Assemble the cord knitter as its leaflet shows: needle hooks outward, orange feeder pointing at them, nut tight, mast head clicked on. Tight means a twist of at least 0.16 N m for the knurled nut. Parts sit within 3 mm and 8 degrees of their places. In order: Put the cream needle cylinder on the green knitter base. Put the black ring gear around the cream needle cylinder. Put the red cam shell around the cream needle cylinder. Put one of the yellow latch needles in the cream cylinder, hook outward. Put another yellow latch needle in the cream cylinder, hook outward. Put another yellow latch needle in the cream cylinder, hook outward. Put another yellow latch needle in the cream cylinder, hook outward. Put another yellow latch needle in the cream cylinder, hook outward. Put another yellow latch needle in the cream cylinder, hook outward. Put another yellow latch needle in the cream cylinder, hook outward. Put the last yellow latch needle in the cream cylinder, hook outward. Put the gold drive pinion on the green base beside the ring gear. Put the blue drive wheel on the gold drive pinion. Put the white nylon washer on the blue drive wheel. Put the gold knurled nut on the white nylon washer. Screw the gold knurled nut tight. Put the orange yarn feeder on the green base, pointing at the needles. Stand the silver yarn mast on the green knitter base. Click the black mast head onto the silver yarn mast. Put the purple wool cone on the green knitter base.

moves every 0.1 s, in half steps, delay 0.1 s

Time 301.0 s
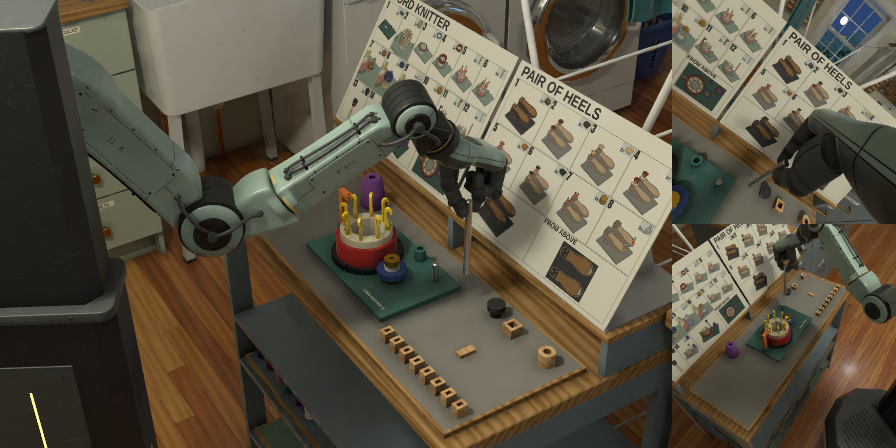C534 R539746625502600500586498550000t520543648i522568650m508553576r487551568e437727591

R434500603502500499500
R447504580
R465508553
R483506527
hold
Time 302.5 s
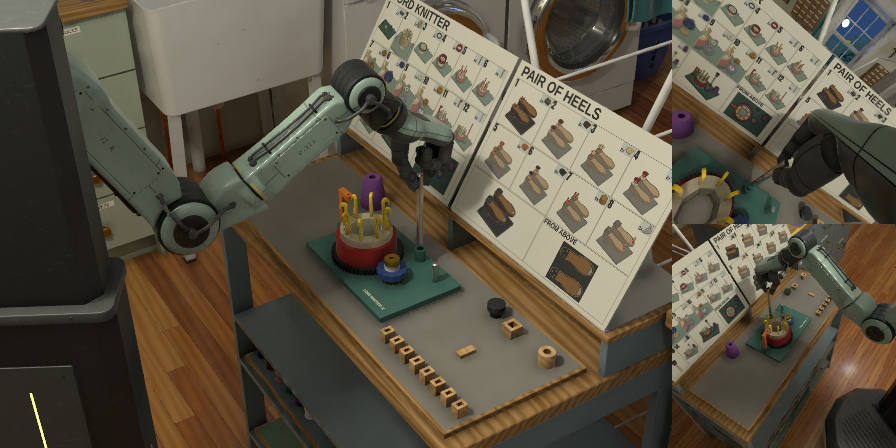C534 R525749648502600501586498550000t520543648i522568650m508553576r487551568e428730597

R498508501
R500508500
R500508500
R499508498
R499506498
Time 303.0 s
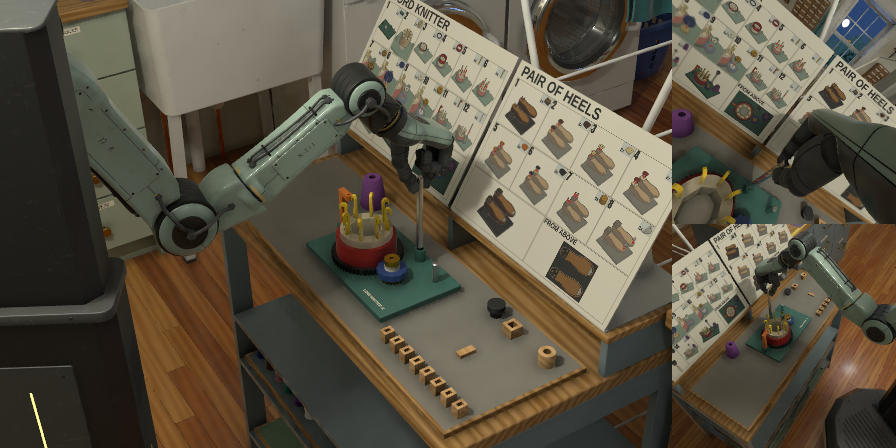C534 R524752648502600501586498550000t520543648i522568650m508553576r487551568e427731596

R500504500
R500504500
R500504500
hold
hold
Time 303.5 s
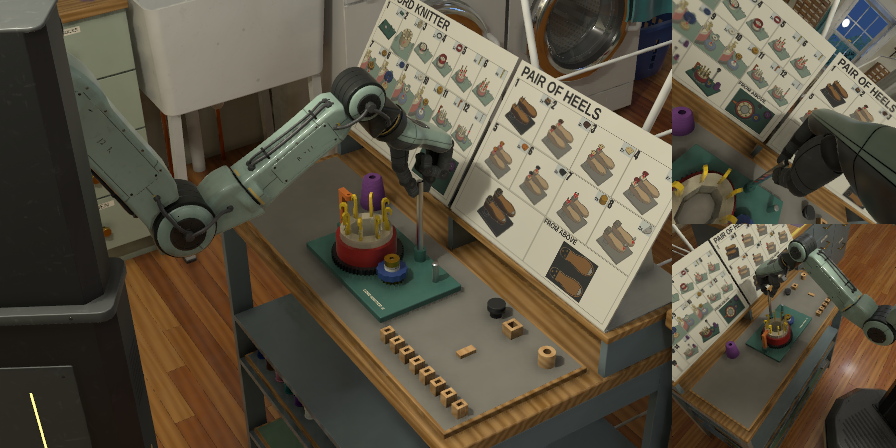C534 R525753648502600501586498550000t520543648i522568650m508553576r487551568e427731596

hold
R500508500
R499518498
R499522498
R500520500
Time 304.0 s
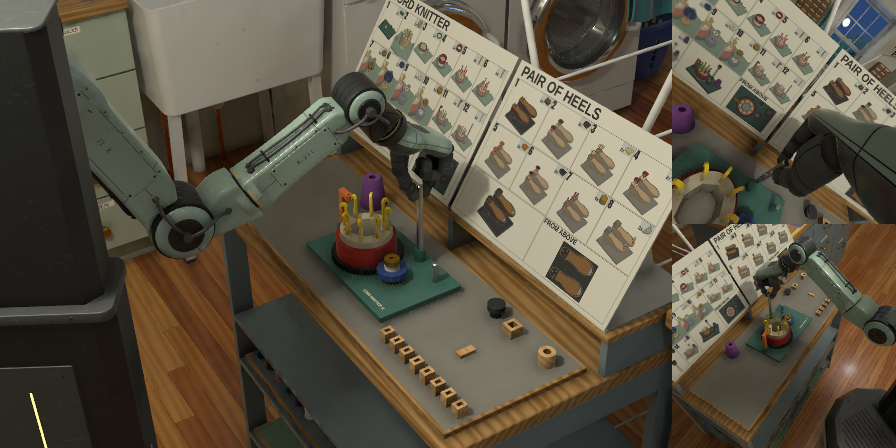C534 R525756647502600501586497550000t520543648i522568650m508554576r487551568e426731596

R500514500
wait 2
Rt502510497i502489496r500501499
Rt501503499i501496499r500501500
Rt500499500i500501500r500499500
Rr500499501
Ri500501500
Rt500499500i500501500
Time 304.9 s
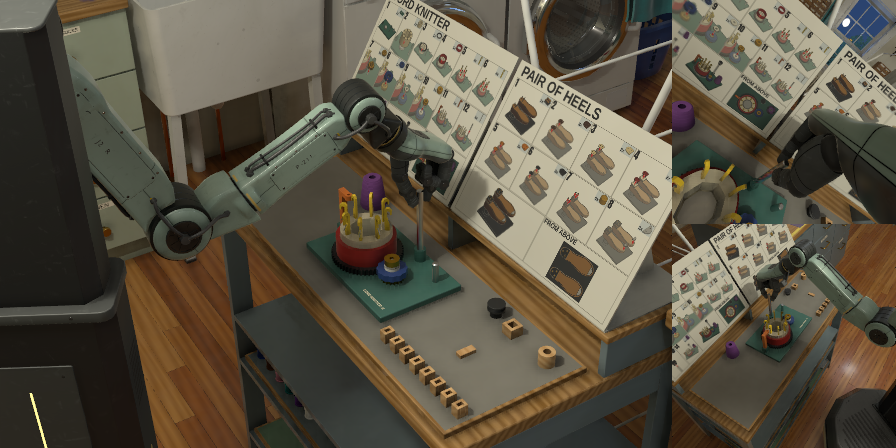C534 R525758647502600501586498550001t520541648i522570650m508553576r487551568e426732596

Rt500497500i499503500
Rt500492500i499508499m500500502r500499503
Rm500497505r500499506
Ri499506500m500499508r500498508
R500496500m500500505r500499507
R500482500m500500503r500499505
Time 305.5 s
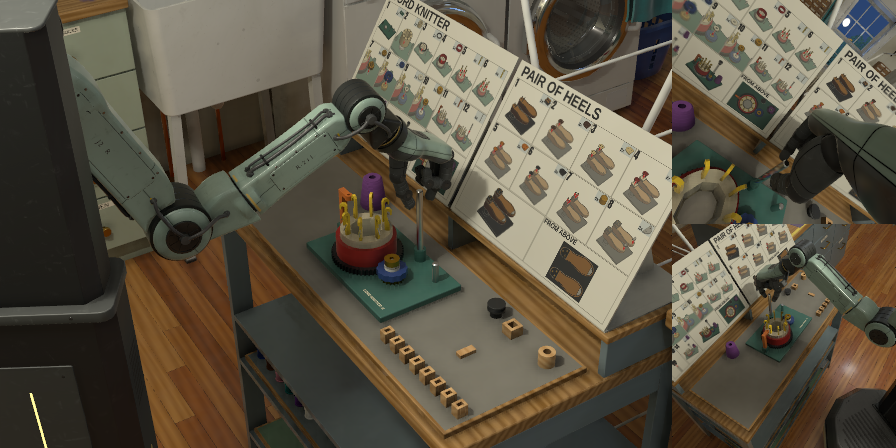C534 R525758647502600501586498550012t520534648i521579650m508552583r487549576e426732596

R500466500m500500503
R500456500i500499500
R500456500m500500503r500500501
R500472500m500500503
hold
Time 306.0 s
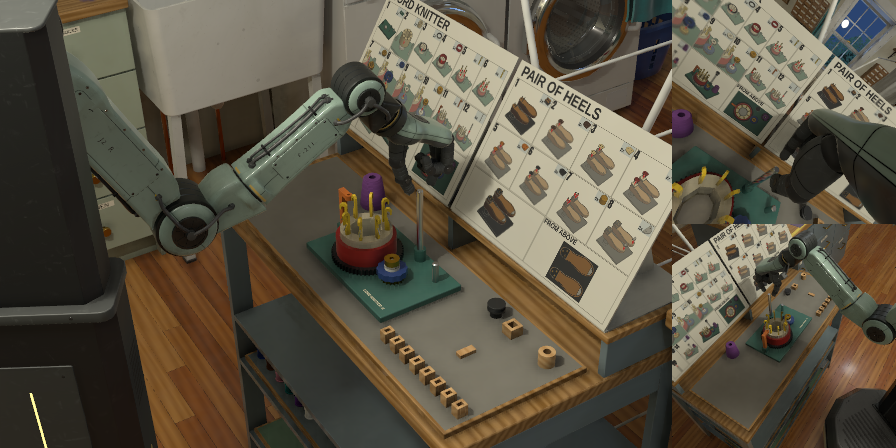C534 R525748647503600501586497550013t520533648i520579650m508552587r487548579e429730597

Rm499501502
hold
hold
Rt499495502i500507502m500500506
Rt499482503i500521503m499502523
Rt500468502i506534501m498526549
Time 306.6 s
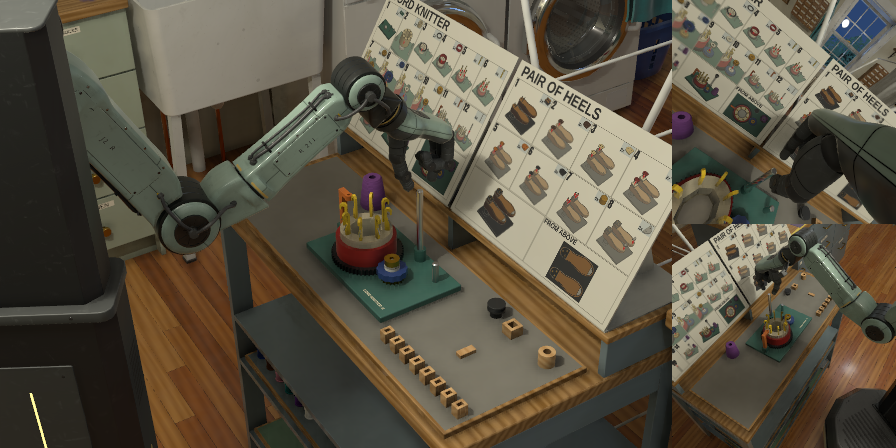C534 R525748647502600501586497550024t519527650i520588652m507551598r487548580e429730597

Rt501465499i507532499m498565553
Rt501472497i505522497m500562534
Rt500484496i506513497m502541509
Rt500493498i504507498m503520500
hold
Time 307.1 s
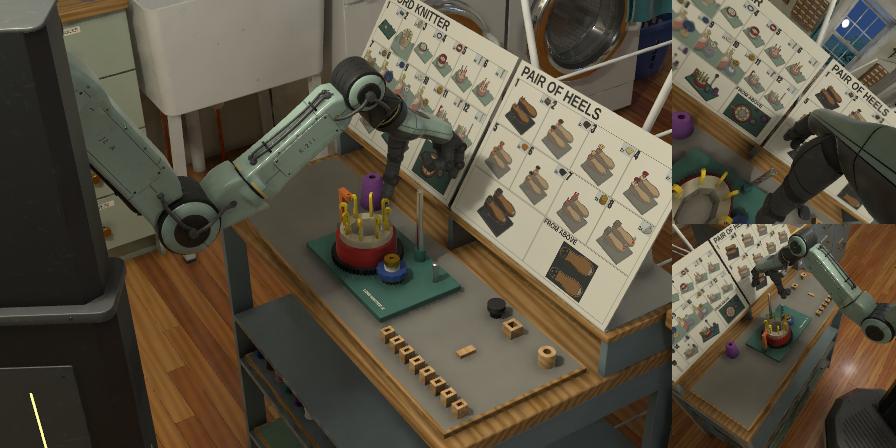C534 R525748647502600501586498550114t520488648i530622650m508620650r487548580e429730597

hold
R506500490503504501500t500503501i500499500m500497500
R512500480504510503500t500507501i500495500m500492500
R520500469506514503500t500510501i500493500m500489500
R526500464506516503500t500511500i501494498m500489499
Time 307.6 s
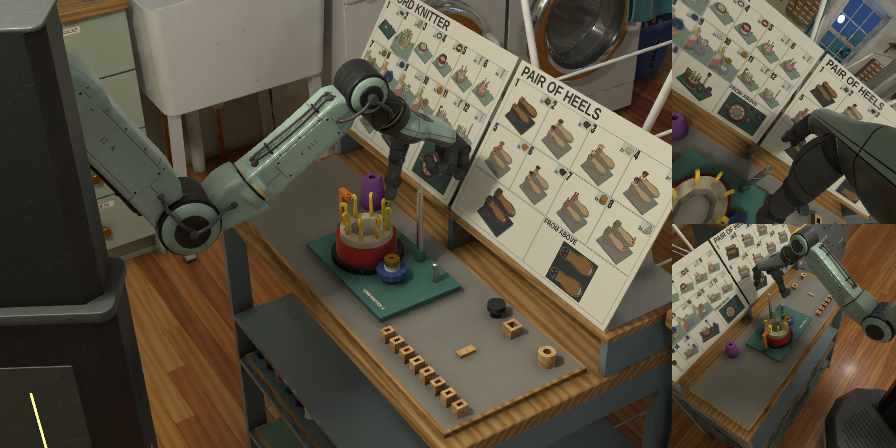C534 R527748643501600504589498545103t520494649i530615652m508618650r487548580e430730596

R529500457509520504500t499510500m500489500
R533500451512522505500t499510500i501496499m500489500
R535500447512524505500t500511500i500494500m500489500
R536504445511524503500t500511500i500491500m500489500
R535512446511524503500t500510500i500489500m500489500
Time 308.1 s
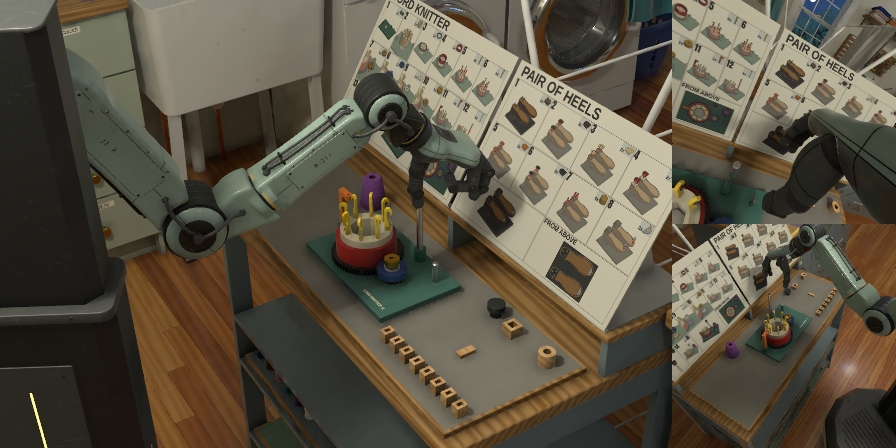C534 R537748631498599514597499525072t519511649i531605650m508600650r487548580e434729591

R532520449511524503500t500510500i500489500m500489500
R531528452510524502500t500509500i500489500m500494500
R529534456509522500500t500509500i500489500m500495500
R528538458509520500500t500502500i500495500m500496500
R524542460509518500500t500502500i500495500
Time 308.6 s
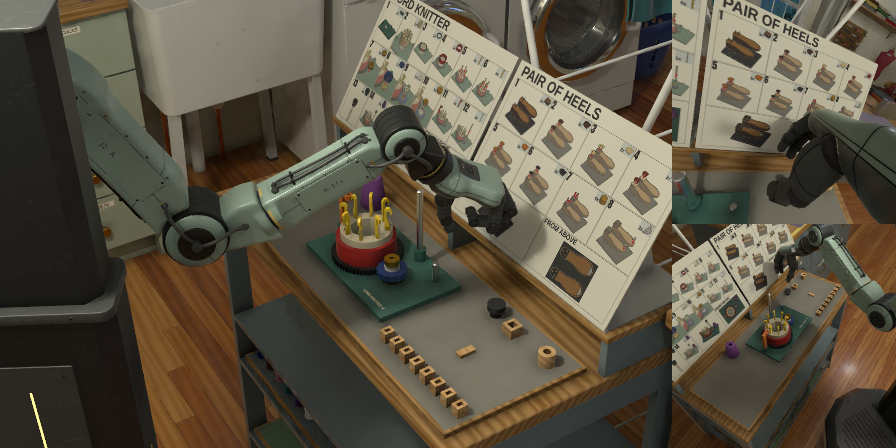C534 R546756618499597525600500503046t519524649i531589650m508589650r487548580e435729586

R522546464508516498500t500502500i500498500
R521552466506516499500t501510498i499494499m500496499r500500497
R519554472506514499500t500502500i500499500m500499500r499500500
R516554474506512499500t500499500i500501500m500501500r500500501
R513554477504512498500
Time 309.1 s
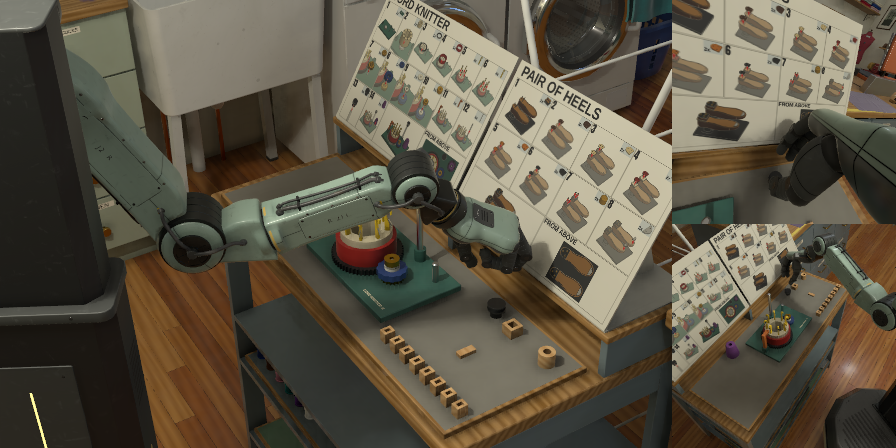C534 R551771609503595532599501490039t520527649i531586650m508586650r486548579e434729583

R510550481504510498500i500501500
R509544486504508498500
R508536494502506499500
R504526500
R502518504
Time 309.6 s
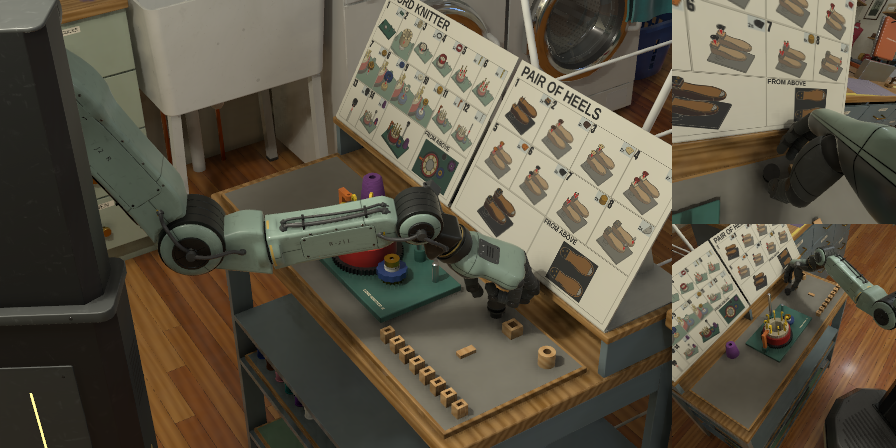C534 R554782607505594534599501483042t519526649i531587650m508587650r487548580e435729582

hold
hold
hold
hold
R500516504
R501532511
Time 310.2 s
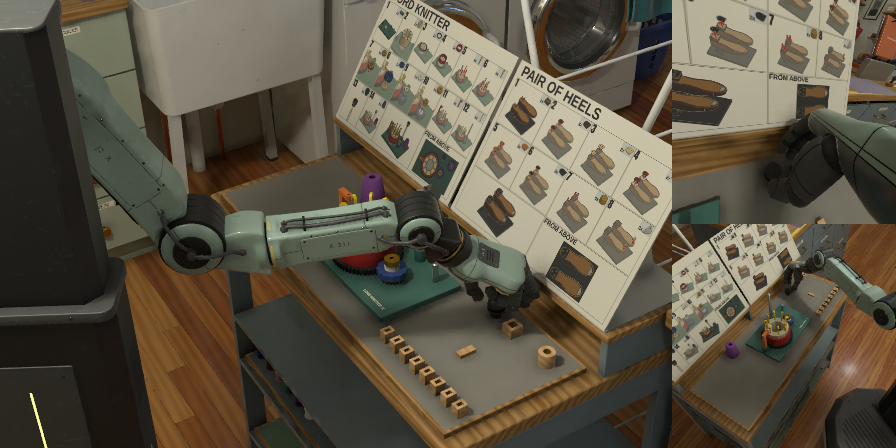C534 R554783607506594534599500483042t519526649i531587650m508587650r487548580e435729582

R502532512
R500522509
R498512505
hold
hold
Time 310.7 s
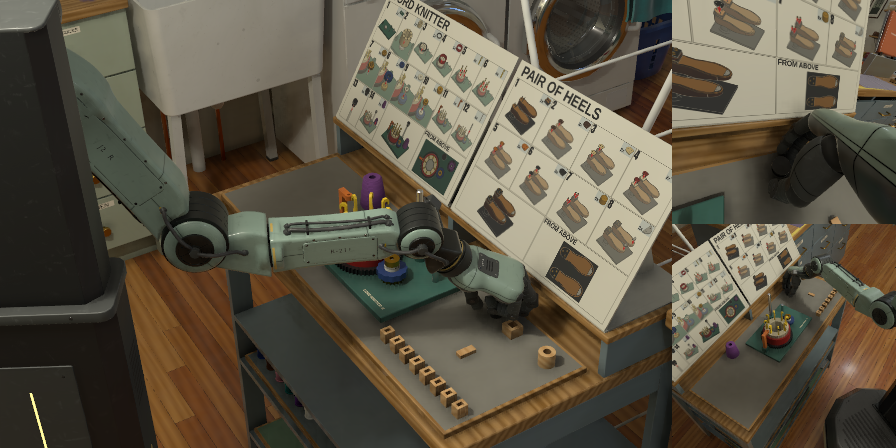C534 R554790609505594534599500483042t519526649i531587650m508587650r487548580e435728583

hold
Rt500504500i500497500m500497500
Rt500505500i500495500m500495500
Rt500505500
Rt500504500i500495500m500495500
Rt500504500i500495500m500495500
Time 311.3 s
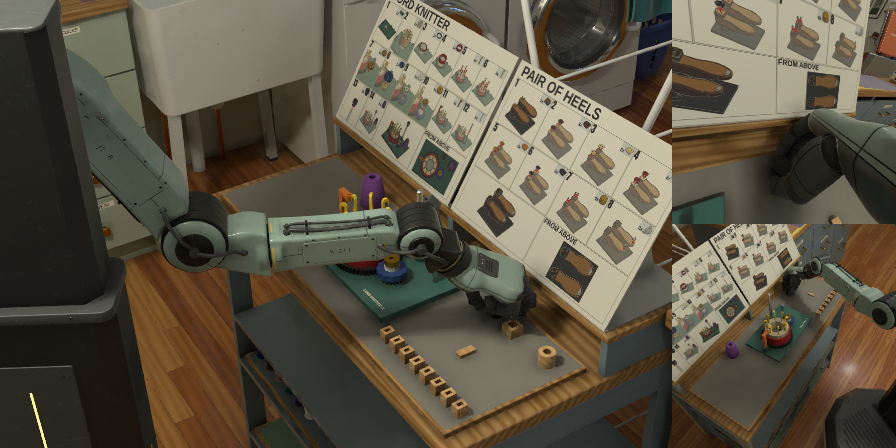C534 R554790609505594534599500483031t520531649i531581650m508582650r487548580e435728583

Rt500504500i500495500m500495500
Rt500504500i500495500m500495500
Rt500503499i500499499m500499499
Rt501510497i499496498m500496498r500500497
R500500500t501517495i499493498m499494497r500500496
Rt501518495i499492498m499492497
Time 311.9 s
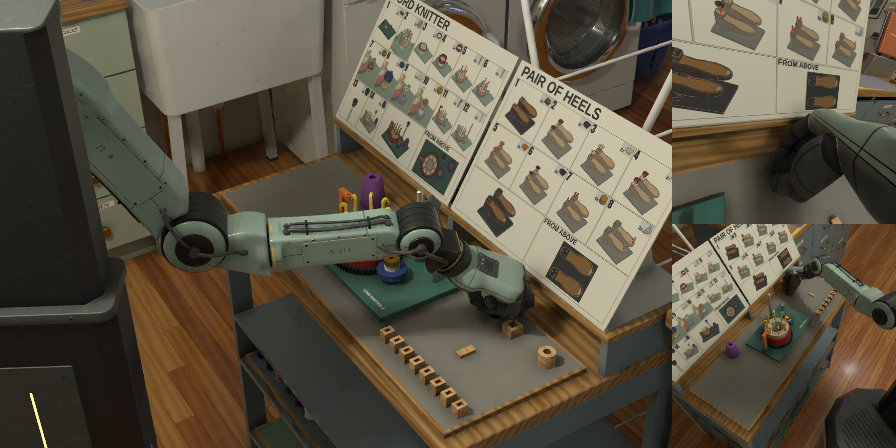C534 R554790609505594534599500483025t520534648i531578649m508578649r487548578e435728583

Ri499491498m499491497r500500496
Rm500491497
Rr500500497
Rr500501497
R499484503
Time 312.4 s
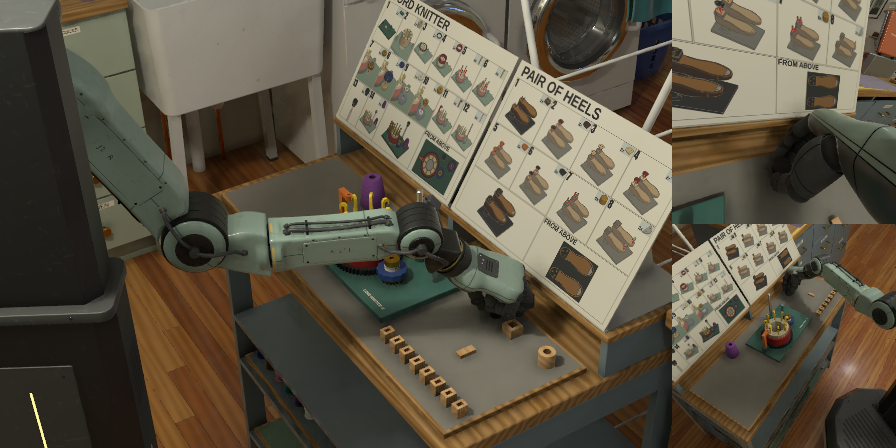C534 R554790609505594534599500483023t520535648i531577650m508578649r487548573e435728583

R495454507r500501497
R489426513
R482404521r500501497
R476392531
R470390538
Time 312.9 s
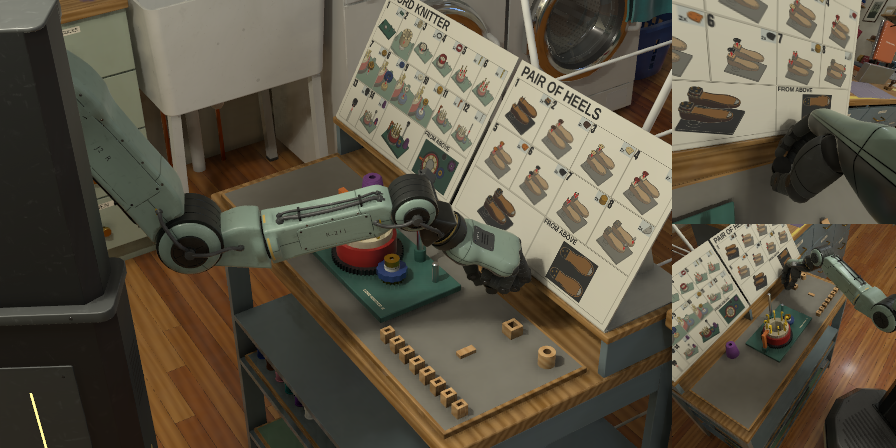C534 R551772613506594534599499483023t520535648i531577650m508578649r487550569e432730585

R464398548r500501499
R457406556
R448422568
R437442578
R432464586
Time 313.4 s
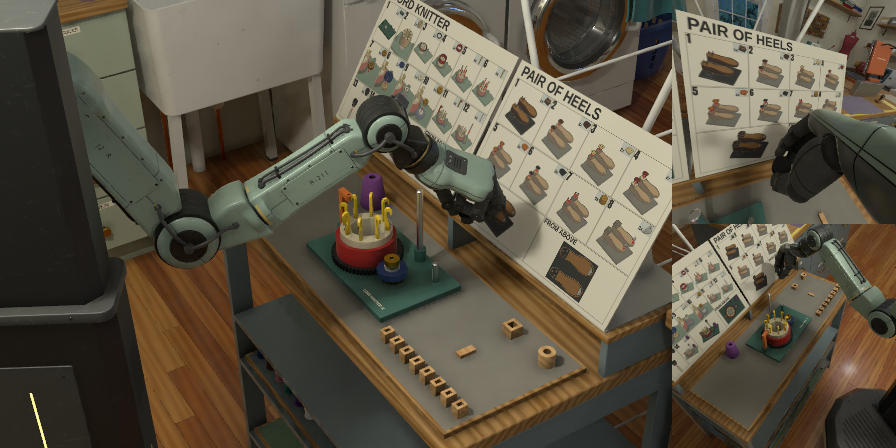C534 R539747628506594533599499483023t520535648i531577650m508578649r487551567e429731591

R431484588
R443504576
R463518549
R481518524
R493510508
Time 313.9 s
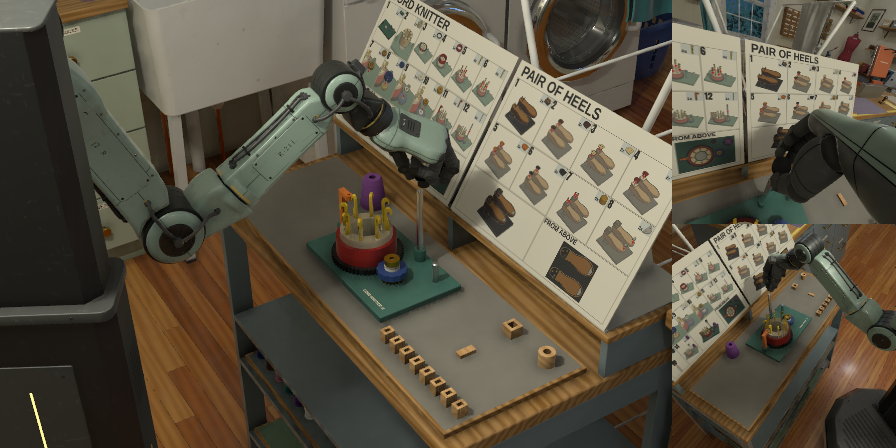C534 R524746646506594533599500483023t520535648i531577650m508578649r487551567e421733595

hold
R500500500
hold
R500502500
R503504501501500502500
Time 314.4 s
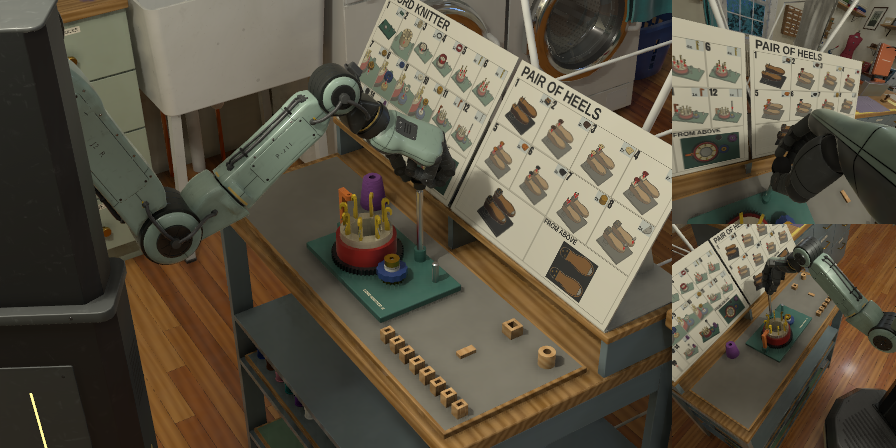C534 R524746647505594534599500483023t520535648i531577650m508578649r487551567e421734595

R503506501
R502506499
R500506500
R500504500
R500506500
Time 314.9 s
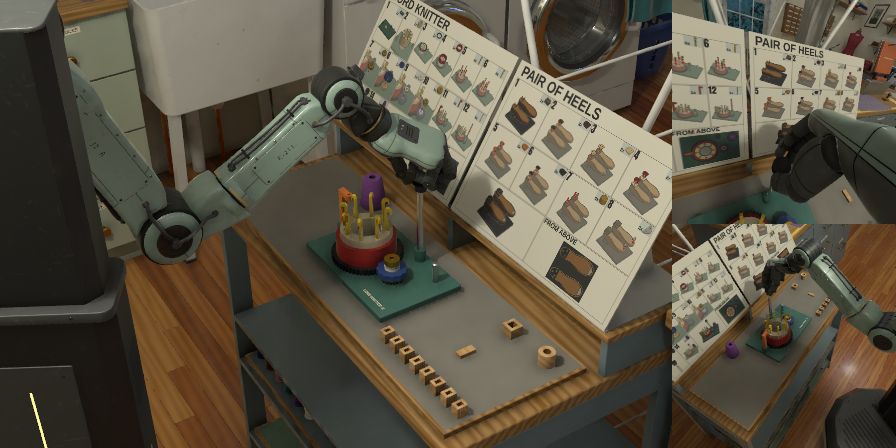C534 R525748647505594534599501483023t520535648i531577650m508578649r487551567e421733595

R499508498
hold
hold
hold
R500506500
R500512500
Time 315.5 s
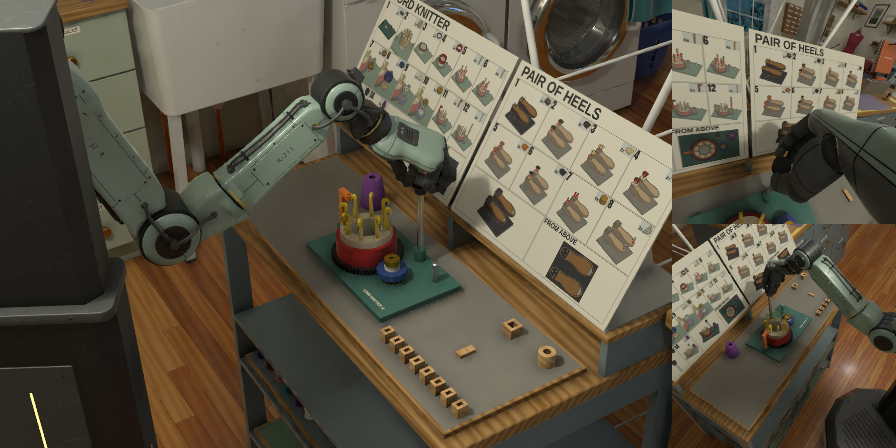C534 R525749647505594534599501483023t520535648i531577650m508578649r487551567e421734595

R498516501
R498518501
R500520500501500502500
R500524500
R498522501
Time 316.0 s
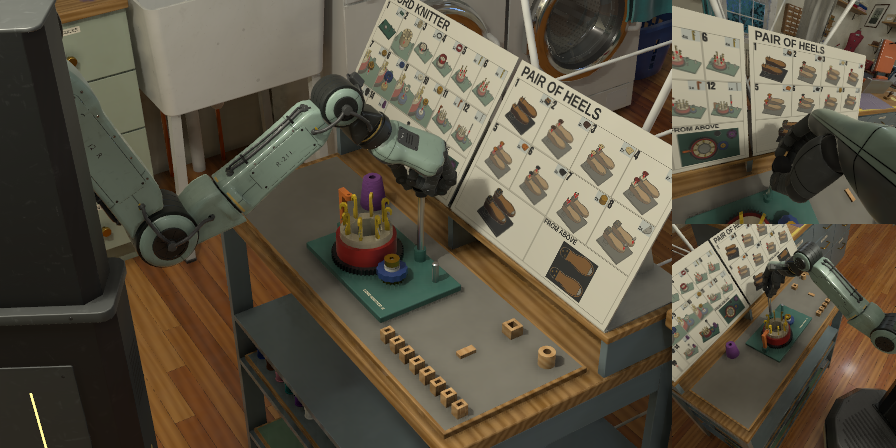C534 R525752647505594535599501483023t521535648i531577650m508577649r487551567e420734594

hold
hold
R498508501
R498500501
R501492502
R501488502
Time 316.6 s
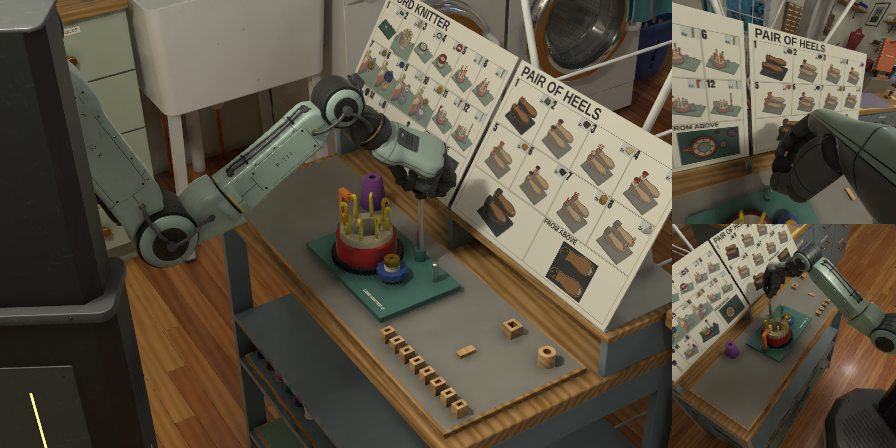C534 R525751647504594534599502483023t520535648i531577650m508578649r487551567e420734595

R498488501
hold
hold
hold
R502506499
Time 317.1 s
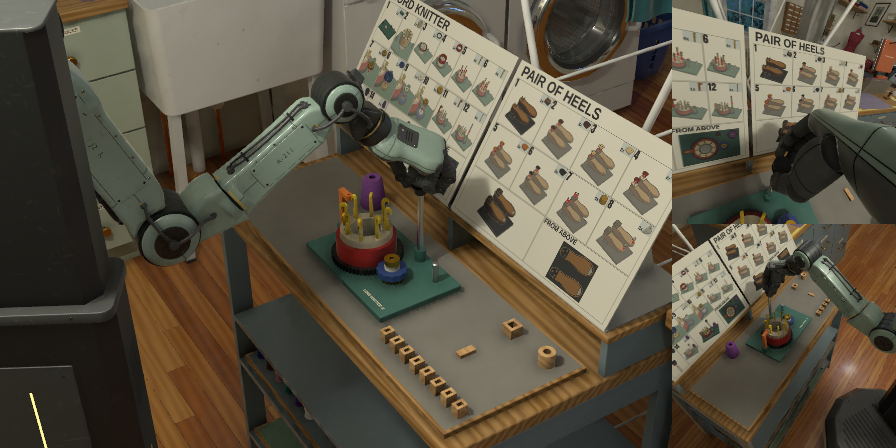C534 R524750647504594534599502483023t520535648i531577650m508578649r487551567e421734595

R500510500
hold
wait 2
Rt500508498i499496499m500496499
Rt499500500i500499500m500499500
Rt500499500i500501500m500501500
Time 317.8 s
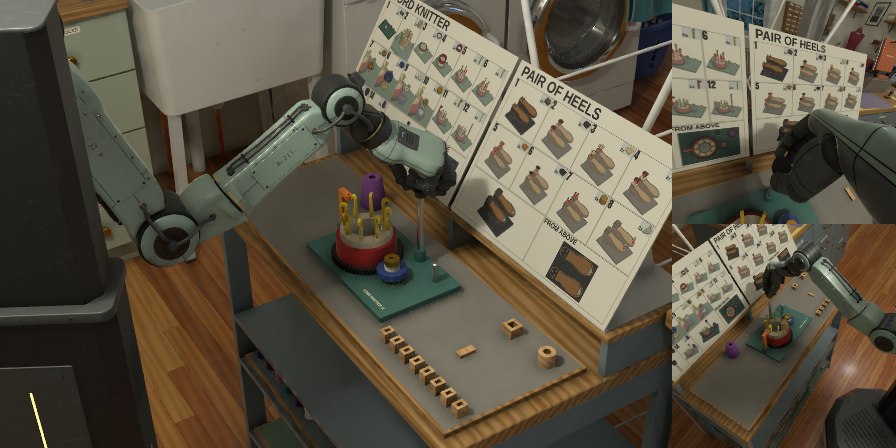C534 R524751647504594534599502483024t520534648i531577650m508578649r487551567e420734595

hold
Rt501500500i500501500m500501500
Ri500501500m500501500
Rt500496500i500506500m500505500r500500501
Rt500492500i500509500m500508500r500498506
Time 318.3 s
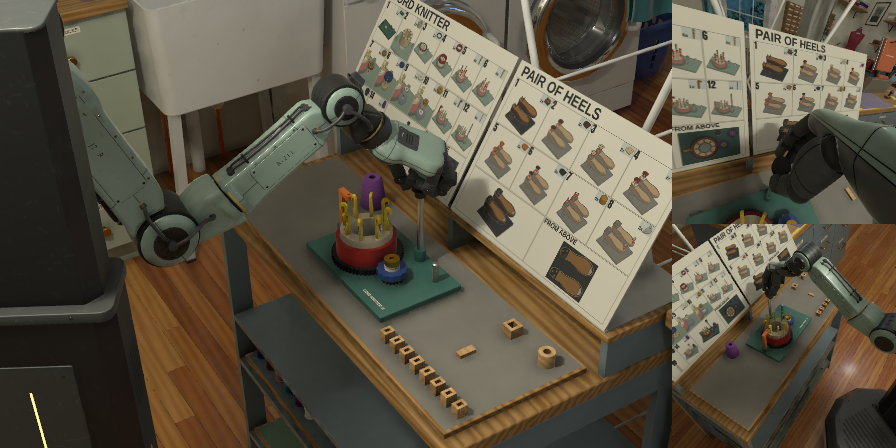C534 R524751647504594535599502483029t520532648i531580650m508581650r487551568e420734595

Rt499493500i500507500m500506500r500499506
Rt500496500i500503500r500499506
Rr500499506
Rr500499505
R501494497r500499504
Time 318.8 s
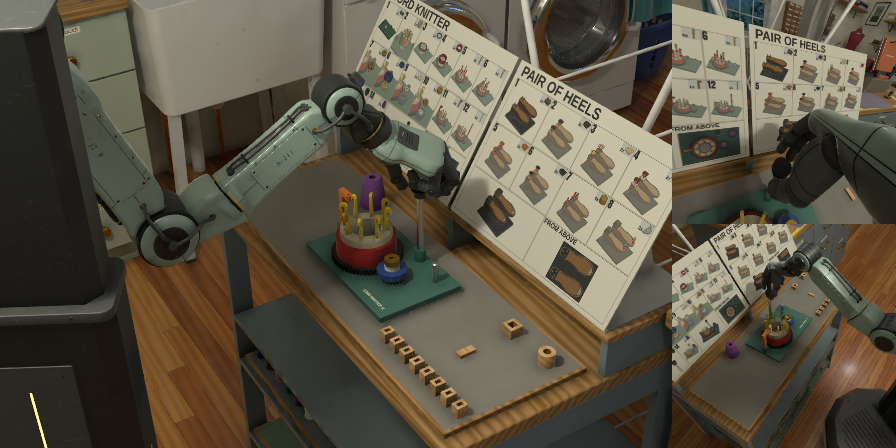C534 R524751647504594535599502483042t520525648i531587650m508587650r487549578e420734595

R499482494
R498474492
R498474492
R499480494
R499490498
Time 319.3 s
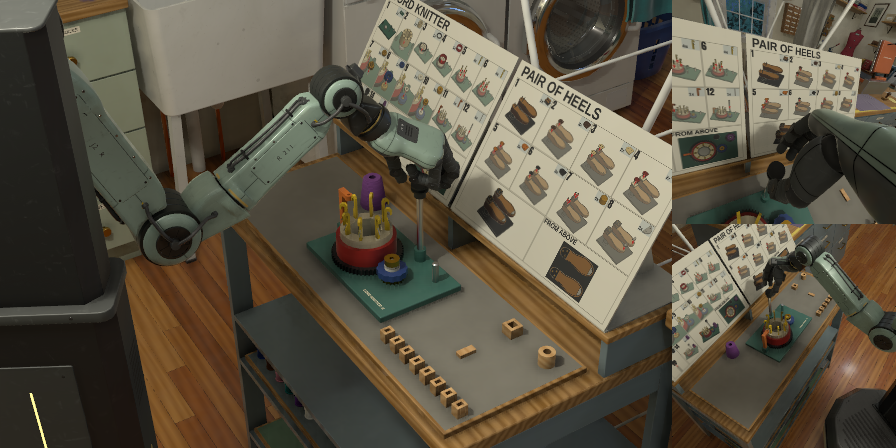C534 R524745645505594535599501483042t520525648i531587650m508587650r487548579e422733595

hold
hold
hold
R500494525497508499500t500496500i500504500m500504500
R499490553496516500500
R495488584494526501500t500497500
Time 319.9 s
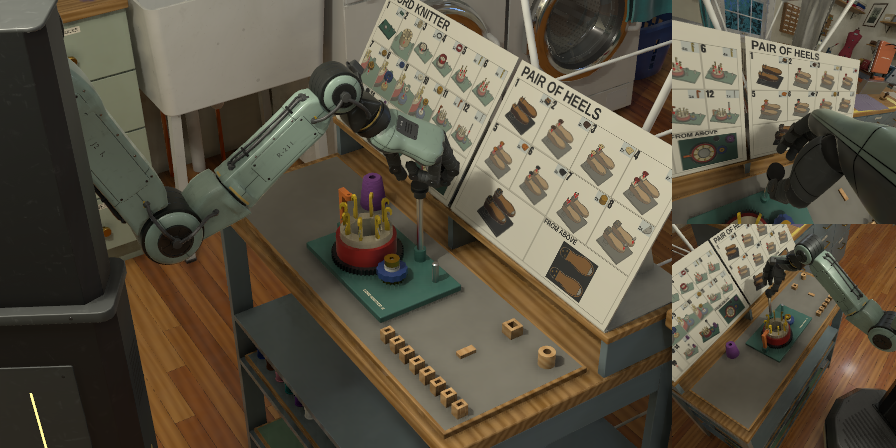C534 R524744649506594533598501479046t520523648i531589650m508589650r487548579e423732599

R493488606490534503500
R486494616490538503500
R478506616490538503500
R459526607491536505500
R446542594491534505500
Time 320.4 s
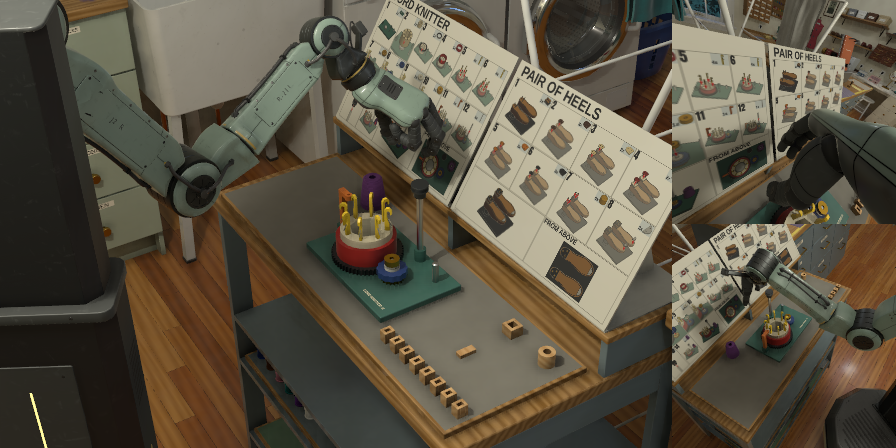C534 R520744677513597522586501448050t520522648i531591650m508591650r487548579e427721622

R444558577493532504500
R447566567496528505500
R456572553496522505500
R464574544497518504500
R474568532499512503500
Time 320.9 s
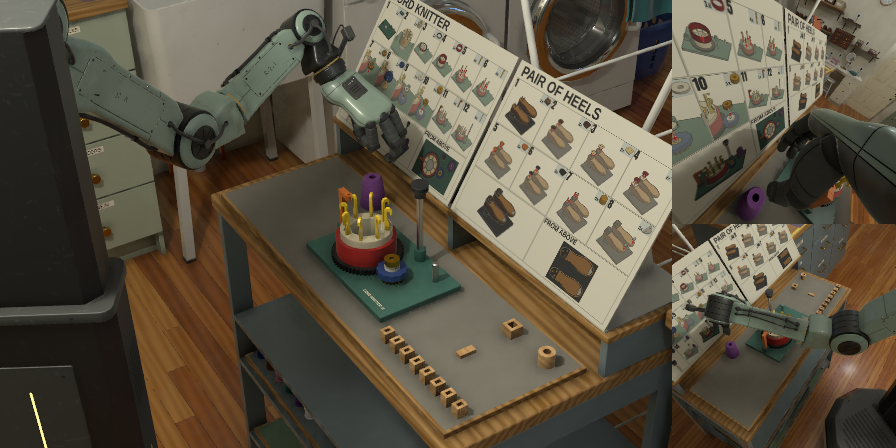C534 R506762696514598512569500427050t520522648i531591650m508591650r487548579e425712638

R484554522499506503500
R492536511499504503500
R497516504
hold
hold
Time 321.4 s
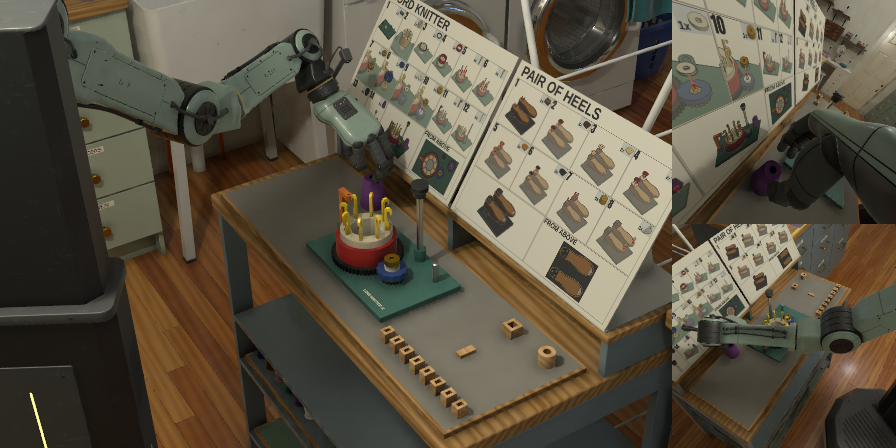C534 R502773700513599511565500424050t520522648i531591650m508591650r487548579e426709642

hold
hold
R504520503
R506540503
R506542503
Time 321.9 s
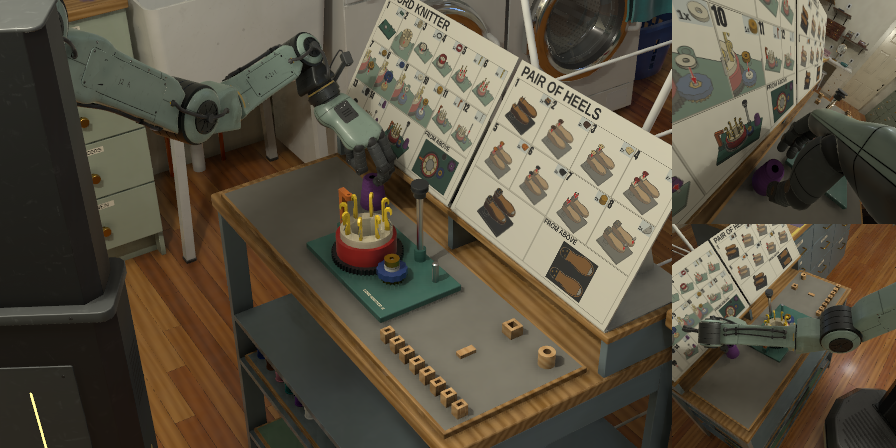C534 R503777700513599511565500424050t520522648i531591650m508591650r487548579e427707643

R505532504
R502516504
hold
hold
R499500498t500502500i500498500m500499500
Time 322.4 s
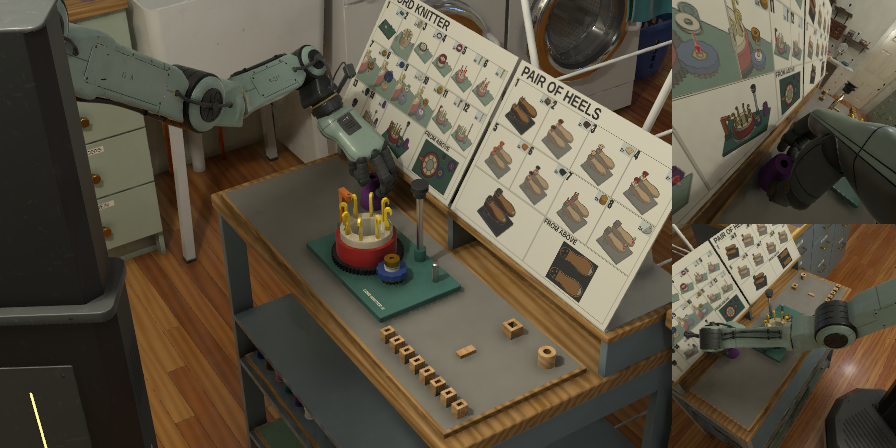C534 R504782701513599511565500424050t520522648i531591650m508591650r487548579e428704645

Rt500506500i500495500m500495500
Rt500505500
Rt500504500i500495500m500495500
Rt500503500i500495500m500495500
Rt500503500i500495500m500495500
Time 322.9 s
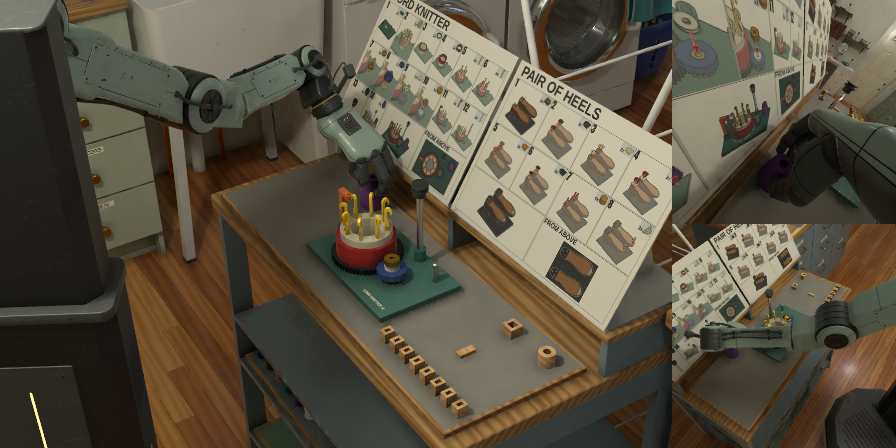C534 R504782701513599511565500424038t520527649i531584650m508584650r487548579e428704645

Rt500503500i500495500m500495500
Rt500499500i500495500m500501500
Rt500504499i499498499m500499499
Rt500509498i499497499m500497499r500500497
Rt501512498i499497499m500495499r500500496
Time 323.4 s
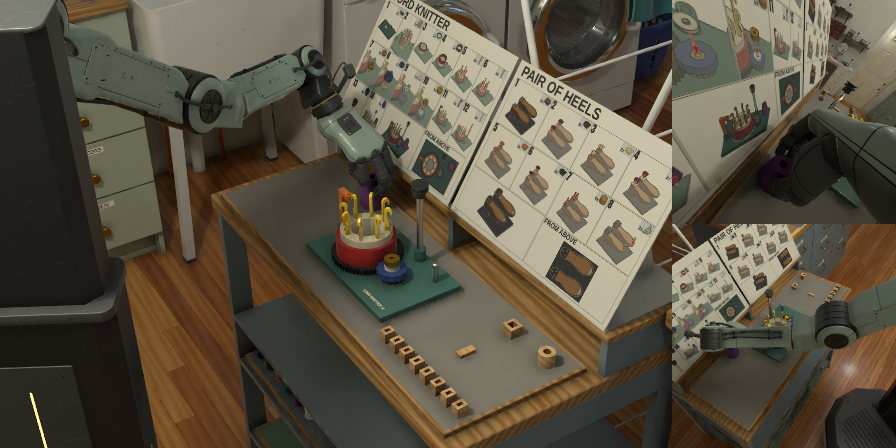C534 R504782701513599511565500424034t520528648i531581650m508582649r487548579e428704645

Rt501508499m500497499
Rt501508499i499495499m500496499r500500497
Rr500500497
Rt501509498r500500497
R502494499r500501497
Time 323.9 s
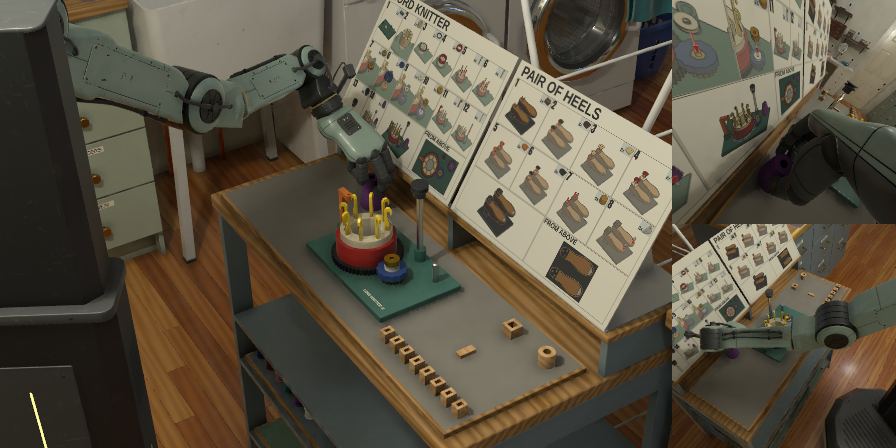C534 R504782701513599511565500424033t520529649i531581650m508581650r487548573e428704645

R505470493499498498500t501510498m500496499r500501497
R509440484497494499500r500501497
R515420472494492501500t501510498m500495498r500501497
R521410462491490500500t501512498i499494499m500494498
R533410451492488502500r500501498
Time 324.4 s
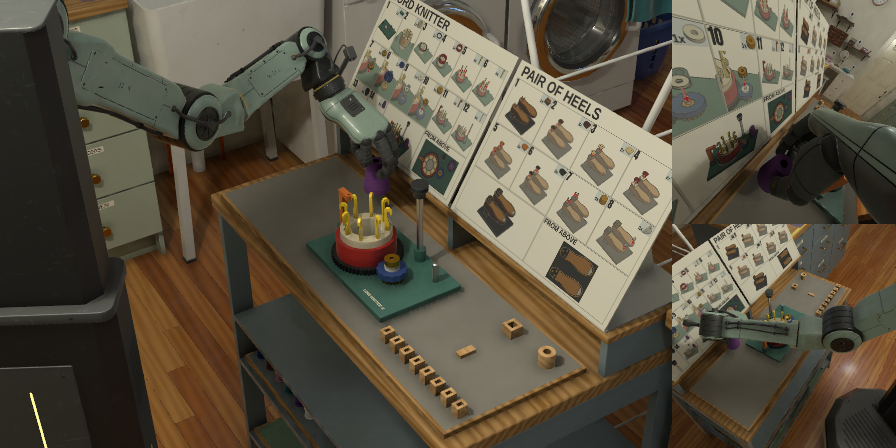C534 R507765695513599508569497428032t520529648i531581650m508581649r487550569e427711638

R551412442497486506500r500502499
R567418430500486509500
R579426422506488511500
R581436414507488512500
R577442410504488507500
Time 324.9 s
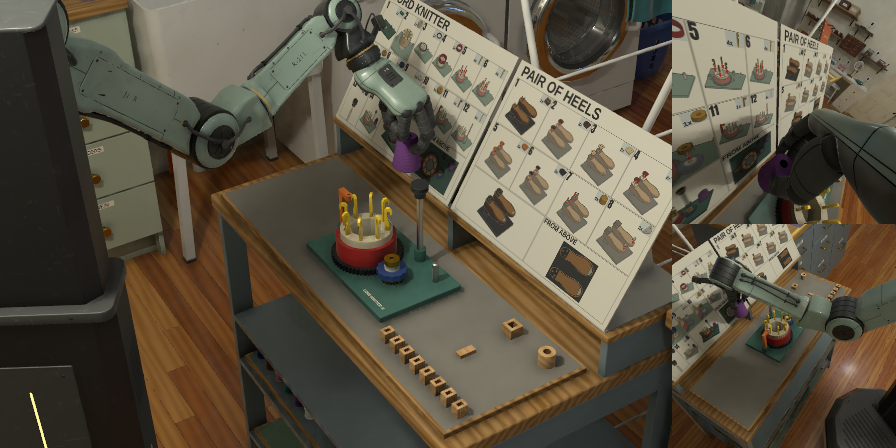C534 R525744676503599511578505437032t520530649i530581650m508581650r487552567e438712628

R564448403500490500500
R550458394495490491500
R537472386494492485500
R523492381494494480500
R504526396496500484500
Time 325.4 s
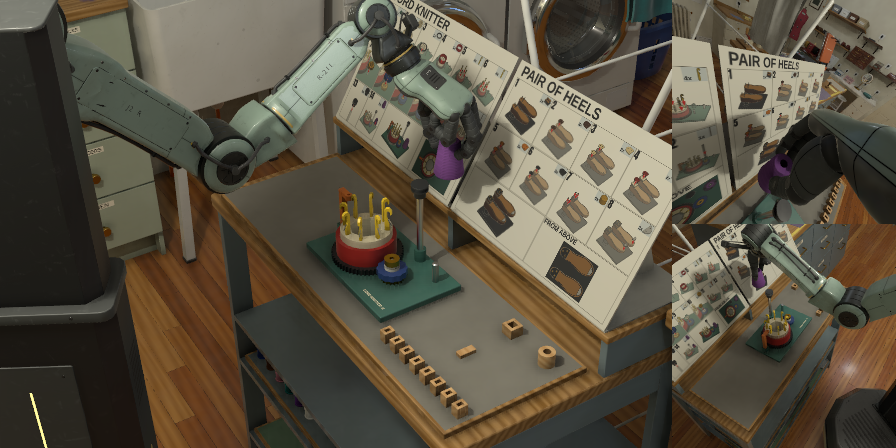C534 R539735646510599509583496445032t520530649i530581650m508581650r487552567e440718613

R481572426501508493500
R463604452504512500500
R457614466508512503500
R465600473509510504500
R478576480505508504500
